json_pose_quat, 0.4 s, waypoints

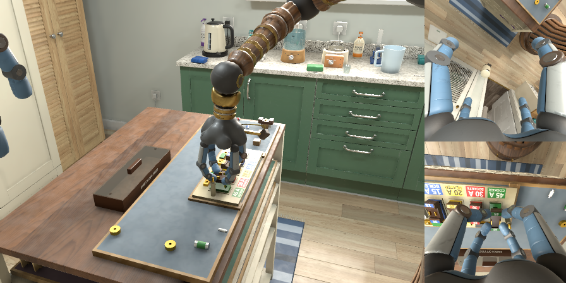R 515 -78 86, 4 4 -100, 52 85 6, 31, tips 0 -25 177, 28 3 178, 1 26 177, -26 -1 177. L 522 553 510, 0 0 -100, 0 -100 0, 195, tips 0 110 179, 110 0 179, 0 -110 179, -110 0 179. Base. Camera 92 719 664, 44 -77 -46, -87 -48 -2
{"right": {"position": [0.515, -0.078, 0.086], "rotation": [0.015, 0.271, 0.962, 0.026], "gripper": 0.031, "thumb": [0.000, -0.025, 0.177], "index": [0.028, 0.003, 0.178], "middle": [0.001, 0.026, 0.177], "ring": [-0.026, -0.001, 0.177]}, "left": {"position": [0.522, 0.553, 0.510], "rotation": [0.000, -1.000, 0.000, 0.001], "gripper": 0.195, "thumb": [0.000, 0.110, 0.179], "index": [0.110, 0.000, 0.179], "middle": [0.000, -0.110, 0.179], "ring": [-0.110, 0.000, 0.179]}, "base": [0.000, 0.000, 0.000]}

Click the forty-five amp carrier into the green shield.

{"right": {"position": [0.513, -0.079, 0.085], "gripper": 0.016, "thumb": [0.001, -0.017, 0.174], "index": [0.016, -0.007, 0.172], "middle": [-0.006, 0.019, 0.174], "ring": [-0.021, 0.006, 0.174]}, "left": {"position": [0.522, 0.554, 0.510], "rotation": [0.001, -1.000, 0.000, 0.001]}, "base": [0.000, 0.000, -0.001]}
